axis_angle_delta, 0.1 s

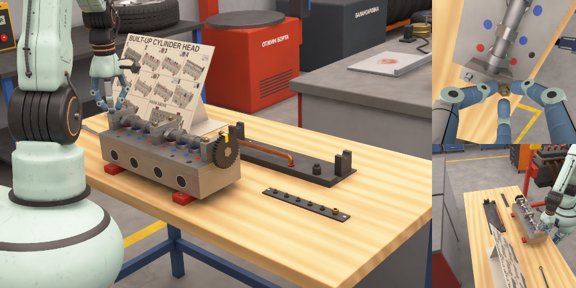R 335 161 166, 0 1 -100, -94 35 0, 20, tips 0 -18 146, 16 9 146, -16 9 146. Base. Camera -793 -885 655, 78 50 -38, 51 -86 -6

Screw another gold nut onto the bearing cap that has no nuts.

position: 0.0 0.0 0.0; rotation: -0.06 -0.01 1.00 5.9; gripper: 2.0; thumb: 0.0 0.0 0.0; index: 0.0 0.0 0.0; middle: 0.0 0.0 0.0
base: 0.0 0.0 0.0
